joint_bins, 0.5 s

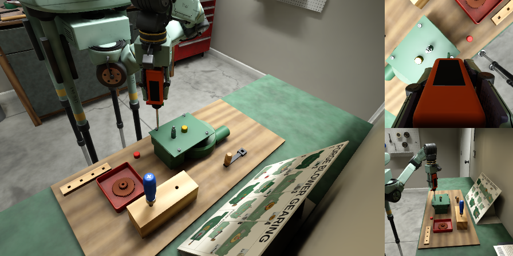R joints -64 117 52 112 49 109 -20, 556 -21 272, 1 0 -100, -70 -71 -1, 41. Torso joints 615. Camera 994 -318 623, -51 54 -68, 67 74 8

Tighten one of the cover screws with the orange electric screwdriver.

120 126 124 136 125 127 127 68 128
